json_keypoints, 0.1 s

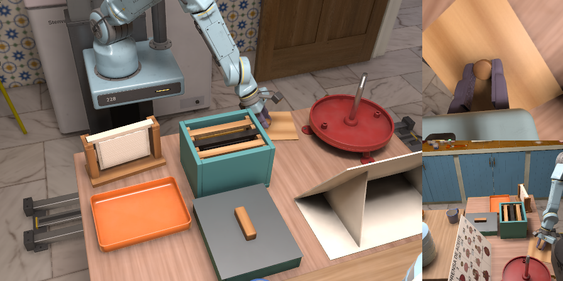R 499 383 21, 35 42 -84, 77 -63 1, 23. Base. Camera 1419 -116 878, -70 25 -67, 31 95 2
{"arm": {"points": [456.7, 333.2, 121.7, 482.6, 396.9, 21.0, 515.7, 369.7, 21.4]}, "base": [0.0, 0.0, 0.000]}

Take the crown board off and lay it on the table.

{"arm": {"points": [456.7, 333.4, 121.8, 477.4, 401.0, 20.9, 520.7, 365.5, 21.5]}}
